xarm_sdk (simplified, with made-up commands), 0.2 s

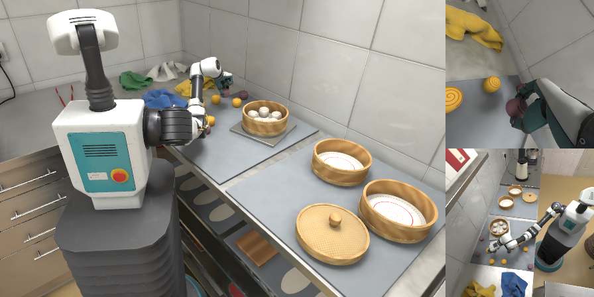R 671 -377 111, 6 -27 -96, 94 -31 14, 36, tips 15 20 124, 24 71 125, 7 70 125, -10 42 59, -22 41 53. Base. Camera -733 -269 759, 81 -6 -58, -7 -100 1
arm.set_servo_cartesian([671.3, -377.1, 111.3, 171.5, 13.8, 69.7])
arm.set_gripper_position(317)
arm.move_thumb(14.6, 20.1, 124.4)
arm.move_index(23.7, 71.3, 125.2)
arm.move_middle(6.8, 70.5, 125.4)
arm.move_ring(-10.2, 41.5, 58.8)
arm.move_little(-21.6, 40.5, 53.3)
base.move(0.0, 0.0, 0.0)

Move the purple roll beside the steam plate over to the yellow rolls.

arm.set_servo_cartesian([672.7, -378.2, 92.3, 171.6, 13.9, 69.7])
arm.set_gripper_position(187)
arm.move_thumb(14.9, 25.8, 123.5)
arm.move_index(23.2, 68.0, 124.7)
arm.move_middle(6.8, 68.2, 124.9)
arm.move_ring(-10.5, 41.8, 58.7)
arm.move_little(-20.8, 40.5, 53.8)
base.move(0.1, 0.0, 0.0)
